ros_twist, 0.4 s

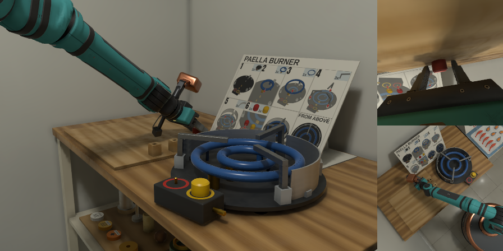R 813 499 28, 75 27 -61, -34 94 0, 54. Camera 349 -535 327, 37 89 -25, 92 -39 0

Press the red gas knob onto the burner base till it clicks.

twist: {linear: {x: 0.001, y: 0.000, z: 0.001}, angular: {x: 0.00, y: 0.00, z: -0.02}}
gripper: {position: 0.014}
